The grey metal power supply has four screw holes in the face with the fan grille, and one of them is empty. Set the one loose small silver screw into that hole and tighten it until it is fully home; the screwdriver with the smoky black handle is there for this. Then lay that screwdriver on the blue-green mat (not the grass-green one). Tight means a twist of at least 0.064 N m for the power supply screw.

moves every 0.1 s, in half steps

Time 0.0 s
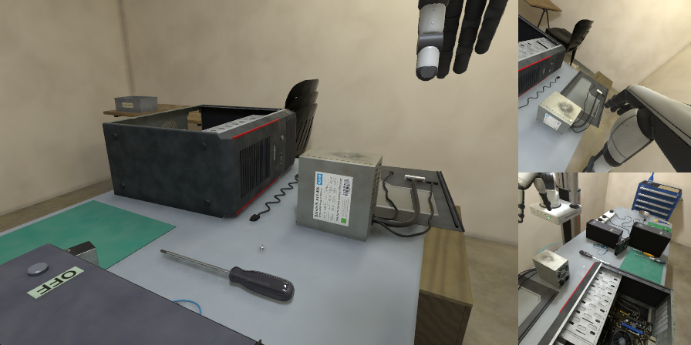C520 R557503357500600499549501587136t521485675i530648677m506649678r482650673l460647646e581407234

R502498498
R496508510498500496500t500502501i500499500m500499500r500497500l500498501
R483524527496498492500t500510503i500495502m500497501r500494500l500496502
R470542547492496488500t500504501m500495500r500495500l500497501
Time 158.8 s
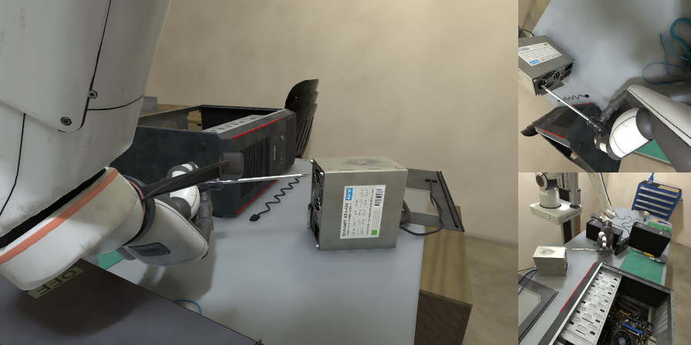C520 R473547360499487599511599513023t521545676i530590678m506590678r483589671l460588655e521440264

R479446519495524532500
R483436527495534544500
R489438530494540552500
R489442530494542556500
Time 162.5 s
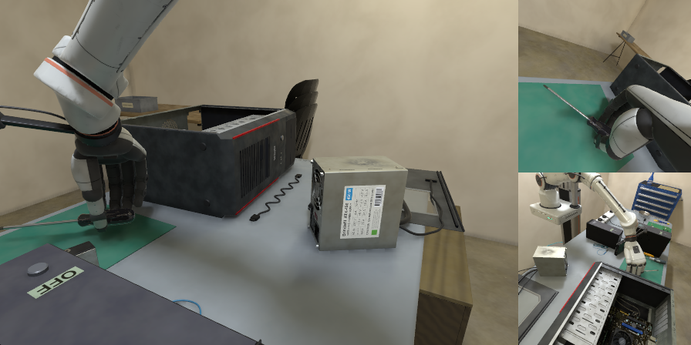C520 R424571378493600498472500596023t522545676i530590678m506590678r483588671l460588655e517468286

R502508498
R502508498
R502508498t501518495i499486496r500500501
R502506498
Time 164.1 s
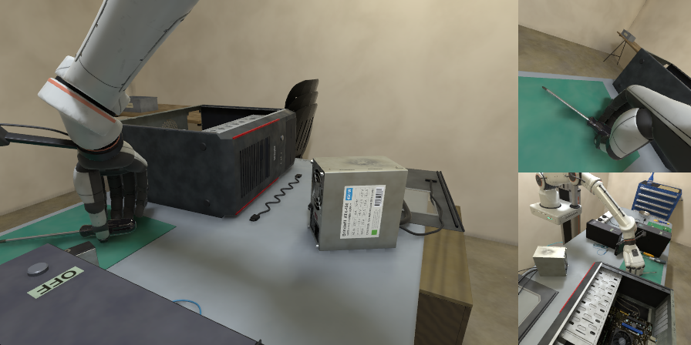C520 R424576378493600498472500596024t522545676i530590678m506590677r483588672l460588655e517471287

R502502498
R502504498
R502498498
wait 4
Rt503519494i499486495r500499500
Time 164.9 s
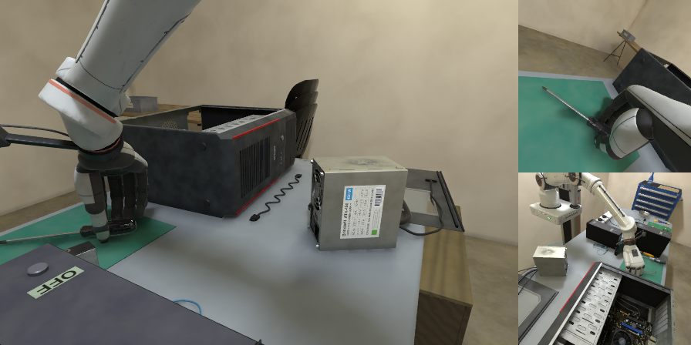C520 R424576378493600498472500596024t521544676i530590678m506589677r483588672l460588655e517471287

Rt502511498i499492498m500498500
Rt500501500i500499500m500499500r500499500
Rt500499500i500501500m500501500r500501500l500501500
R502498498t500499500i500502500m500502500r500502500l500502500
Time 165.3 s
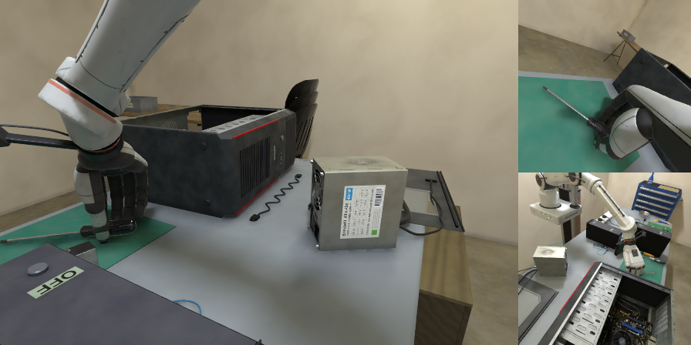C520 R424576378493600498472500596026t522542677i530591678m506590677r483588672l460589655e517471287

Rt500499500i500502500m500503500r500503500l500503500
Rt500498500i500503500m500504500r500504500l500503500
Rt500493500i500507500m500509500r500508500l500511500
Rr500508501l500511500
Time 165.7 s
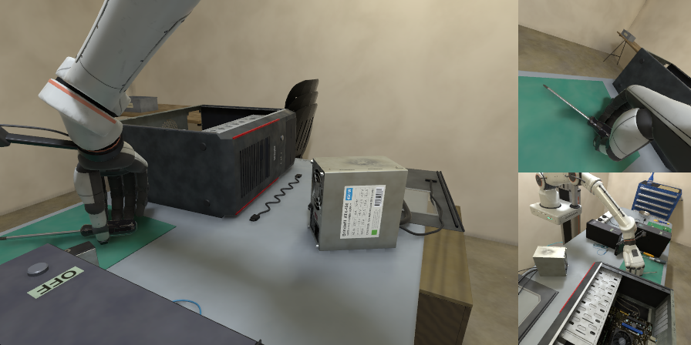C520 R424576378493600498472500596034t521539677i530595678m505595677r482593672l460594656e517471287

Rt500495500
hold
Rr500501500l501501500
hold
R502488498t500496500i500503500m500504501r500504500l500504500
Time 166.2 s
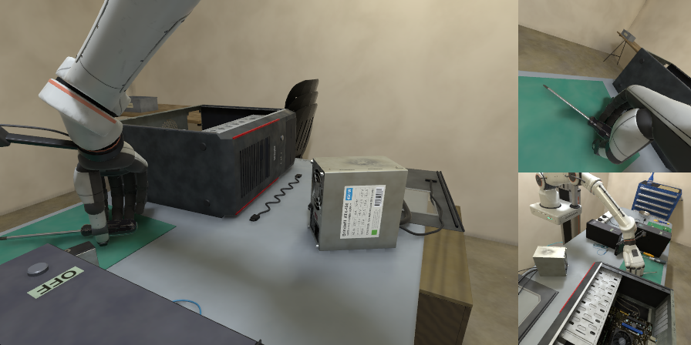C520 R424576378493600498472500596044t521534677i530599678m505600677r482599673l461603655e517471287

R502466498r500504500
R502448498t500496500i500504499m500504500r500504500l500504500
R502442498t500495500i500505500m500503500r500505500l500504500
R502444498
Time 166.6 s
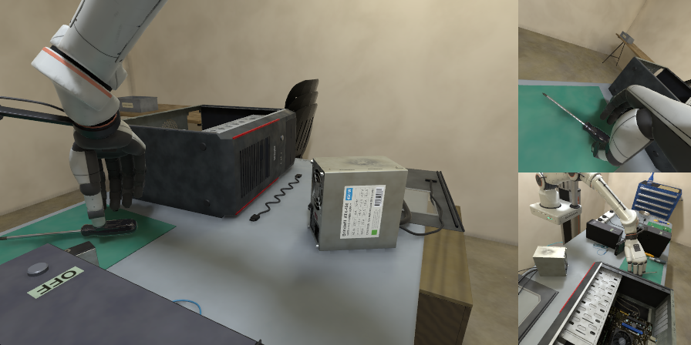C520 R424566378493600498472500596055t521529677i530605678m505605678r482606673l461608656e518466286

R502444498t500494500i500506500m500505500r500506500l500506500
R502454498
R502476498
hold
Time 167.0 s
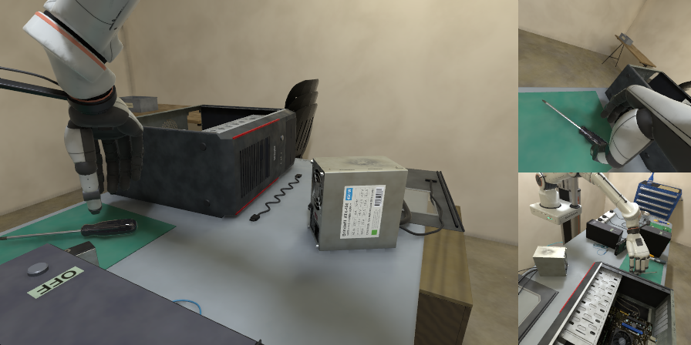C520 R424559378493600498472500596064t521524677i530610678m505609678r482610673l461613656e519462285

hold
hold
R522480495500502498500t500497500i500502500m500503500r500503500l500502499
R546462489500502496500t500498500m500502500r500502500
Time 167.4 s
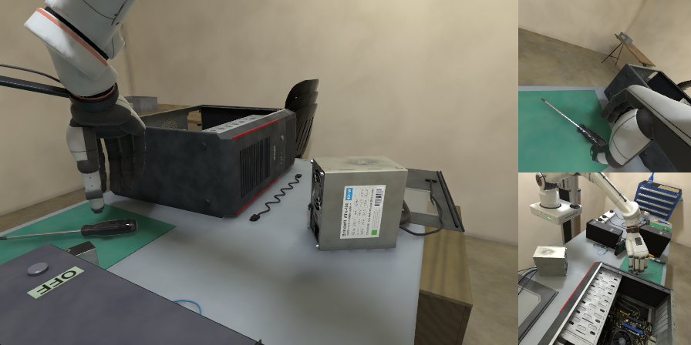C520 R427557377494600498473500596067t521523677i530611678m505611678r482612673l461614655e520460284

R571440484502502496500t500493500i500506500m500506500r500506500l500506500
R587434479500502494500t500498500i500502500m500502500r500502500l500502500
R595428479500504492500t500493500i500506500m500506500r500506500l501504500
R599430479500504490500t501498500i500502500m500502500r500502500l500501500
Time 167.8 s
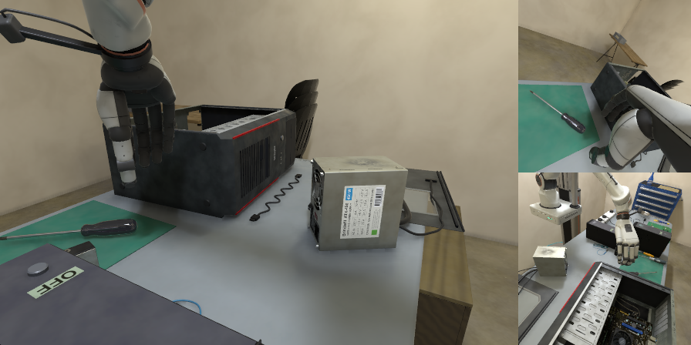C520 R446542373498600500475499597078t521517677i530616678m505616678r482617673l461619655e531440279

R599434479500504490500t501493500i500507500m500507500r500507500l500507500
R601436479498504490500t500498500i499502500m500502500r500502500l500502500
R605438481498504490500t500493500i499506500m500506500r500506500l501505500
R607442483500504490500t500498500i500502500m500502500r500502500l500502500
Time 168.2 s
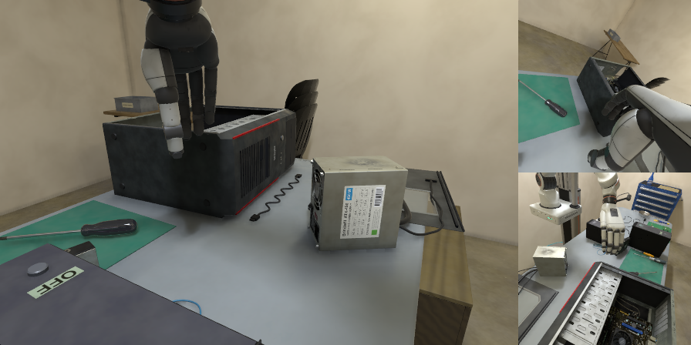C520 R468529370503600501477499597089t521511677i529622678m505622678r482622673l461626655e544425270

R610450488500504488500t500493500i500507500m500507500r500507500l500506499
R612460490498504488500t500498500i500502500m500502500r500502500l500502500
R614470496498504488500t500493500i500507500m500507500r500507500l500506498
R616480500500504488500t500489500i500510500m500510500r500510500l500508497
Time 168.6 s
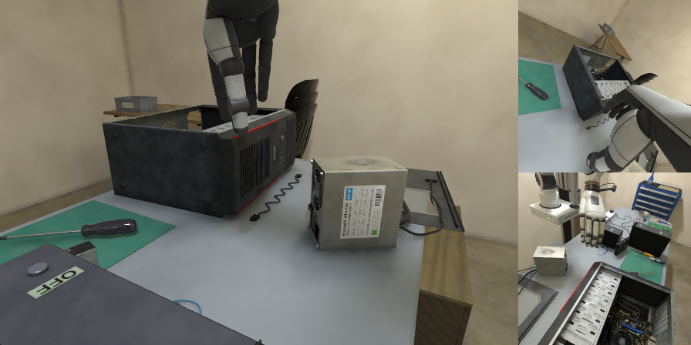C520 R492521368510599502480500598101t521505677i530628678m505628678r482629673l461630654e557416262

R618494504500506488500i500510500m501510500r500510500l500509496
R620506508500506488500
R616520512500506486500m500502500
R612530516502506486500
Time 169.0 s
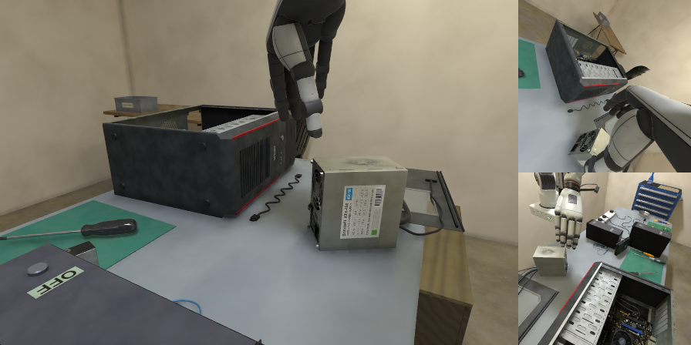C520 R518523371518598503484500599118t521497677i530636678m506636678r482637673l462633653e565413258

R607540519502504488500
R603544519500504488500
R587540517500504490500
R564530514502504492500
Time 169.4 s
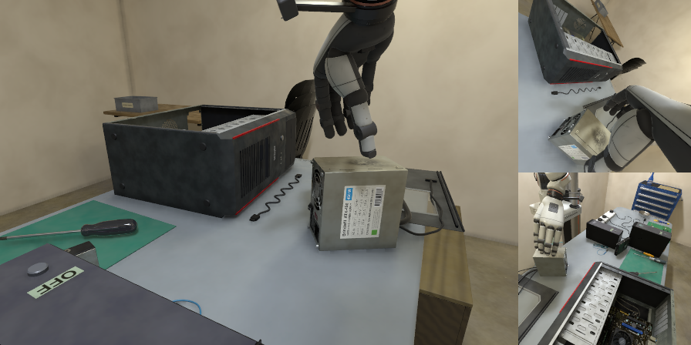C520 R538532375525597503487501599118t521497677i530636678m505636678r482637673l462633653e569413260

R534516507
R510504500
hold
hold
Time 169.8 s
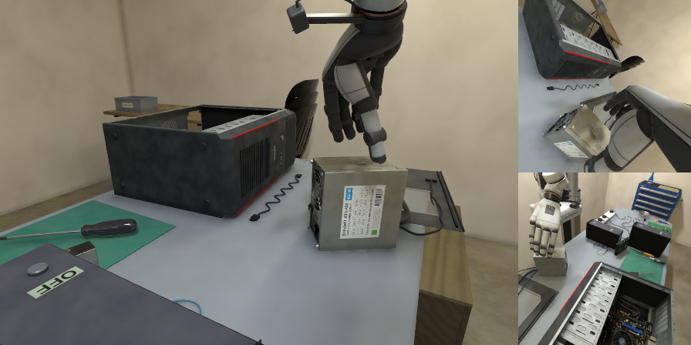C520 R541533376526597503487500599118t521497677i530636678m505636678r482637673l462633653e569413261

hold
R502526500t500502500i500499500r500499500
R502552502t500507501i500497501m500498500r500498500l499503499
R504564500t500502500i500499500m500499500
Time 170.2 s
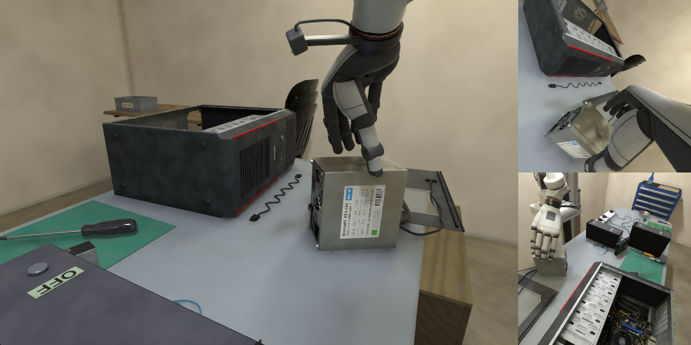C520 R541541376526596503487501599112t521501677i530634679m505635678r482635673l462634652e568415265

R502556500t500507501i500497500m500497500r500495500l499500500
R502546498t500499499i500501499r500498500
R502536500t500501500i500497500m500496500r500497500
R502518498t500506500i500496500
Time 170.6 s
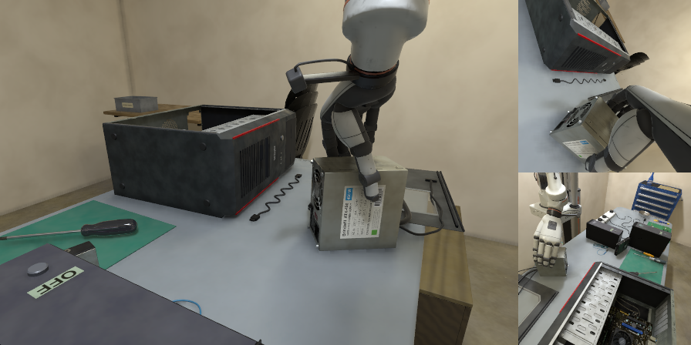C520 R541551376526596503487501599108t521502677i530632678m506632678r482632673l461633653e565418270

R500504498t500501500i500498500
Rt500505500i500498500m500498500
Rt500512500i500493501m500495500r500494500l500495502
Rt500502500i500496500r500495500l500488502
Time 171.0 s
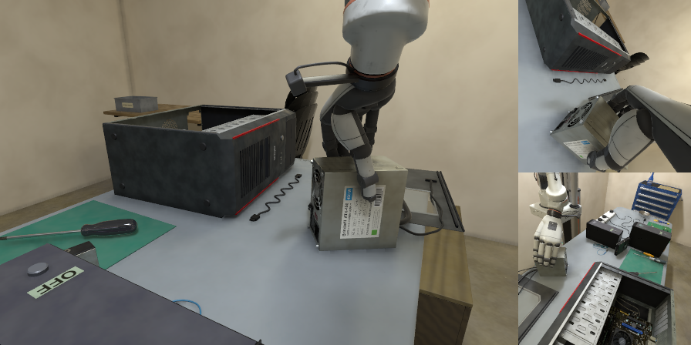C520 R541551376526596503487500599093t522512677i530626679m506628678r482628673l461630654e565418271

R502498498t500504500i500492500m500492500r500491500l500483502
Rt500496499i500491499m500488500r500489500l500487500
Rt500496500i500490500m500488500r500488500l500496500
Rt500496500i500489500m500489500r500490500l500498500
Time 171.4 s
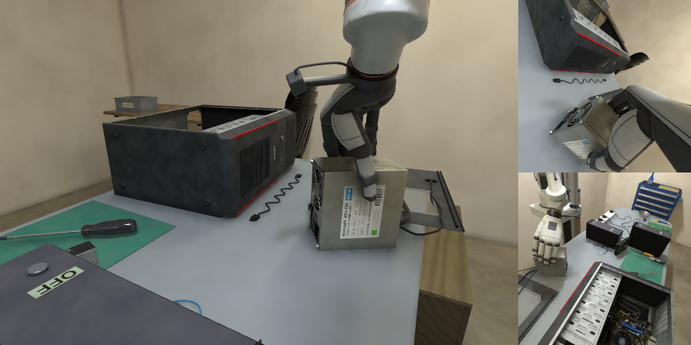C520 R541551376526596503487500599087t521508677i530618678m506616678r482615673l461615655e565418271

Rt500510500i500497500m500500499r500498500l500503500
Rt501522499i500493499m500499499r500499500
Rt502531497i500489499m500497499r500502500
Rt501527497i500486499m500494499r500497499
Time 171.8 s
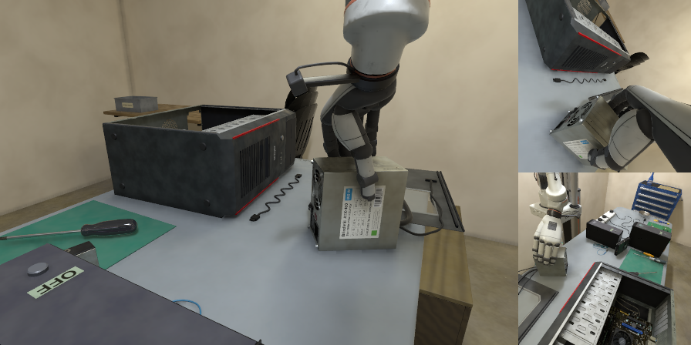C520 R541551376526596503488500599080t522515677i530617678m505616678r482615673l461617655e565418271

Rt501529496i500481498m500489498r500494499l500497500
R500492502l500495500
R500486504500504500500l500496500
R500486510502514500500t500529496
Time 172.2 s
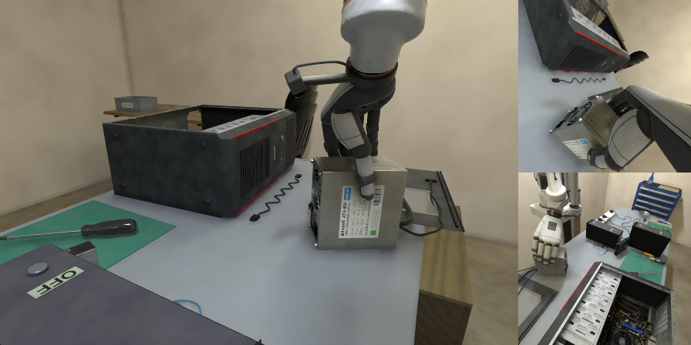C520 R541550377526597502490501600080t523514677i530616678m505615678r482613672l461613655e565418271

R499486518502524500500
R499488520500528500500
R497490520500528500500t498530496r501495500
R497484520502526500500
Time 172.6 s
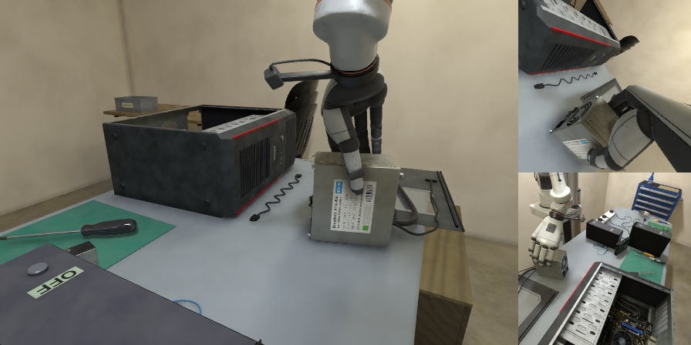C520 R541550381526597496511501599080t523514677i530616678m505615678r482613673l461613655e562421275

R497484520502526500500
R499488520500528500500
R499494518500528500500
R499492520502526498500
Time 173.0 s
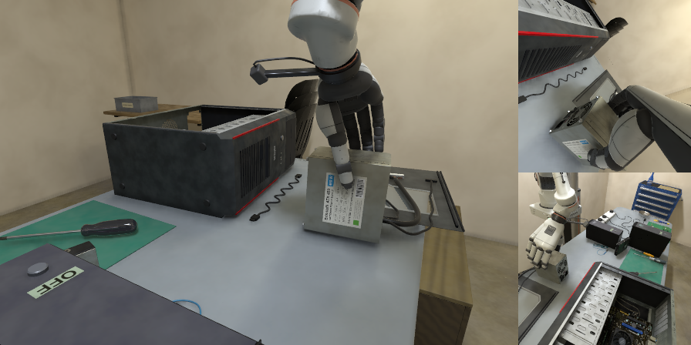C520 R541549386524597491532500595080t523514677i530616678m505615678r483613673l461613655e558426281

R499490518502526498500
R499494516500524500500
R502496514500520500500t498530496m501491499
R502498508500512500500
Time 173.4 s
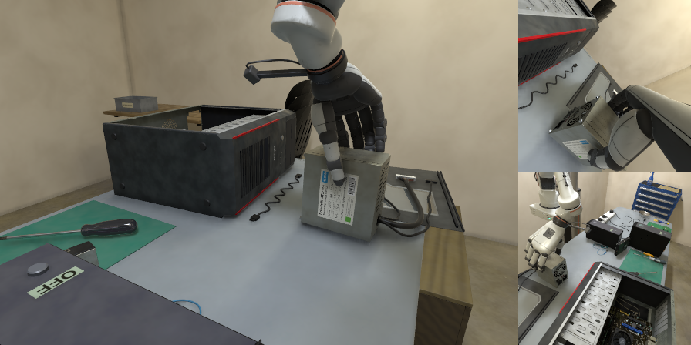C520 R541550390523597488547500588080t522514677i530616678m506615678r483613673l461613655e555431286

R500506502t498523498i499486499m500493499r500496499
R500504498t499508500i500495500m500498500r500498500
Rt501500500i500501500m499501500r500501500l500501500
R502498496500502500500t501499500i500502500m500502500r500502500l500502500
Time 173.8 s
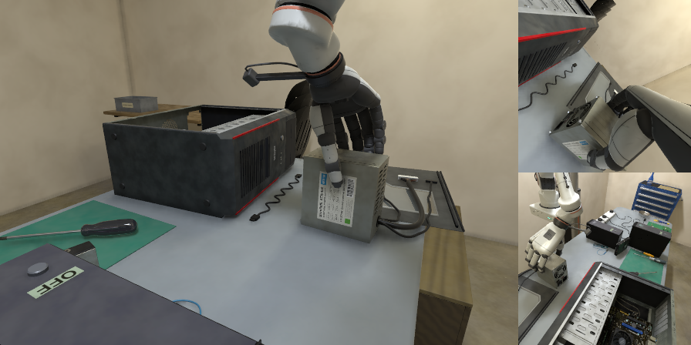C520 R541551390523597488548500588083t523511677i530617678m506615678r483614673l461613655e554432287

Rt500499500i500502500m500502500r500502500l500503500
Rt500499500i500503500m500503500r500503500l500503500
Rt499496500i500506500m500507500r500507500l500507500
Rt499491500i500510500m500512500r500514500l500515499
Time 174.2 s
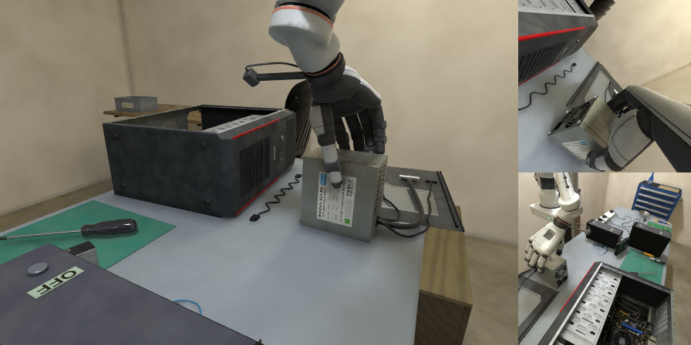C520 R541551390523597487549500587092t523508677i530622678m506621678r483620673l461621655e554432287

Rt499493500r500512500
Rt499497500
R502496498t499499500i500503500m500503500r500503500l500503499
R502482498
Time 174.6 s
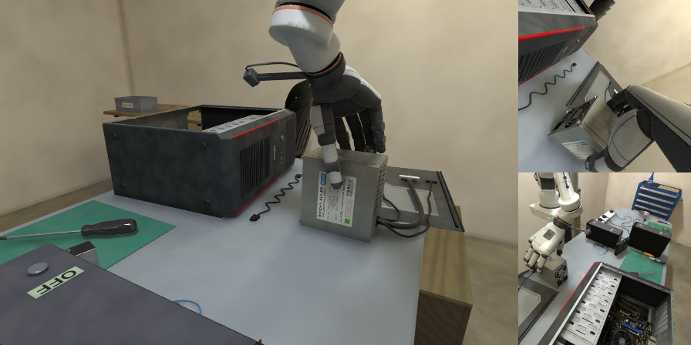C520 R541550390523597487549500587106t521502677i530629678m506630678r483630673l461631654e554432287

R500464498t500498500i500504500m500503500r500504500l500505498
R500448498l500503499
R500438496t500497500i499504500m500504500r500504500l500504498
R502430496t500497500
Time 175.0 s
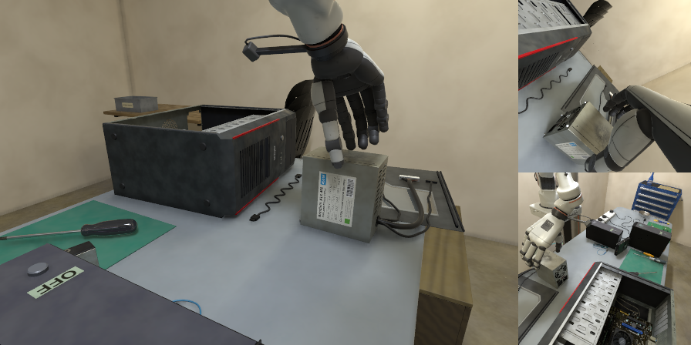C520 R541539390522597487549500587113t521500677i530634678m506634678r483634673l461635652e556429284

R502432496t500497500i500503500m500503500r500503500l500503499
R500432498t500497500i500503500m500503500r500503500l500502499
R500434498t500497500i500503500m500504500r500504500l500502499
R500444498l500502499
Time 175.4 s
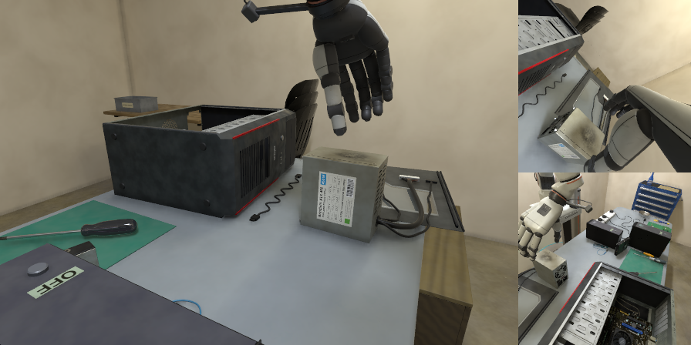C520 R541525390523597488548500587121t521495677i530638678m505638678r482639673l461638650e558425279

R502460498l500501500
R502478498
hold
hold
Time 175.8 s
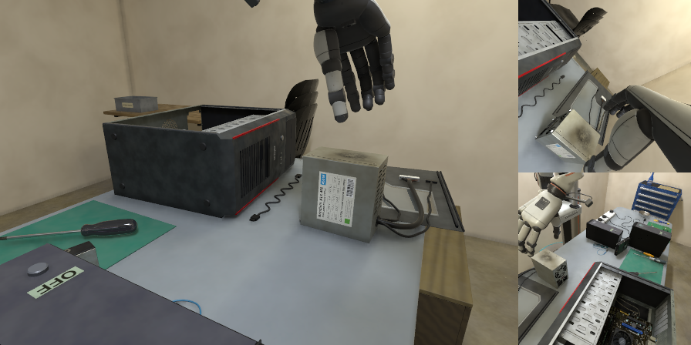C520 R541521390523597487548500587122t521495677i530638678m505639678r482639673l461639650e559424278

hold
hold
hold
hold
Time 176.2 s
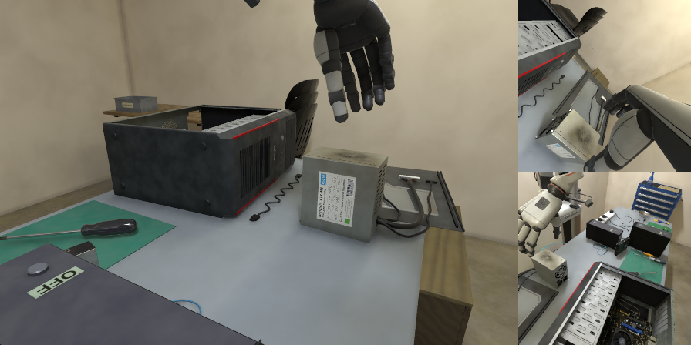C520 R541521390523597487548500587122t521495677i530638678m505639678r482639673l461639650e559424278

hold
hold
hold
hold
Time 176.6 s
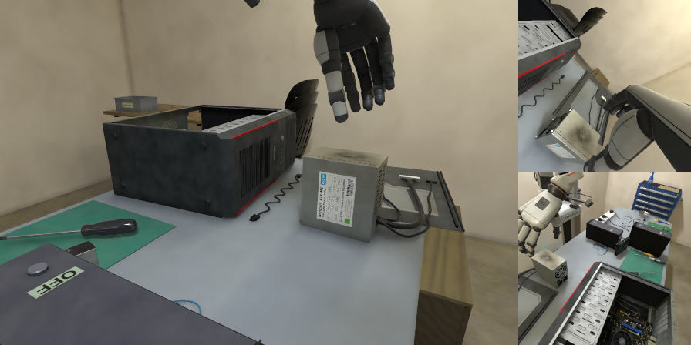C520 R541521390523597487548500587122t521495677i530638678m505639678r482639673l461639650e559424278

done
